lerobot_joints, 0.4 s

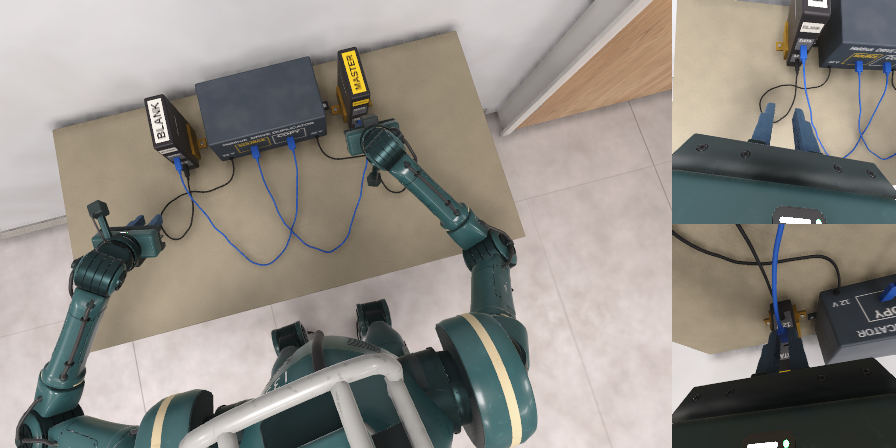R joints 32 27 -33 100 21 -82 34, 569 -204 110, 57 -1 -82, 1 100 0, 13. L joints 19 59 -18 125 51 -79 28, 461 290 187, 54 -12 -83, -21 -98 0, 26. Torso joints 446. Base. Camera 216 -47 1054, 16 -4 -99, -26 -97 -1
{"right_j1.pos": 31.6, "right_j2.pos": 27.5, "right_j3.pos": -33.2, "right_j4.pos": 99.5, "right_j5.pos": 20.7, "right_j6.pos": -81.5, "right_j7.pos": 34.5, "right_grip.pos": 12, "left_j1.pos": 19.0, "left_j2.pos": 58.9, "left_j3.pos": -18.5, "left_j4.pos": 125.2, "left_j5.pos": 51.2, "left_j6.pos": -79.2, "left_j7.pos": 28.0, "left_grip.pos": 23, "t1.pos": 445.6, "forward.pos": 0.0, "left.pos": 0.0, "turn_left.pos": 0.0}

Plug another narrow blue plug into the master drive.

{"right_j1.pos": 32.8, "right_j2.pos": 27.1, "right_j3.pos": -33.1, "right_j4.pos": 97.4, "right_j5.pos": 21.1, "right_j6.pos": -80.7, "right_j7.pos": 33.5, "right_grip.pos": 0, "left_j1.pos": 19.1, "left_j2.pos": 58.9, "left_j3.pos": -18.5, "left_j4.pos": 125.2, "left_j5.pos": 51.2, "left_j6.pos": -79.3, "left_j7.pos": 28.0, "left_grip.pos": 23, "t1.pos": 445.6, "forward.pos": 0.0, "left.pos": 0.0, "turn_left.pos": 0.0}
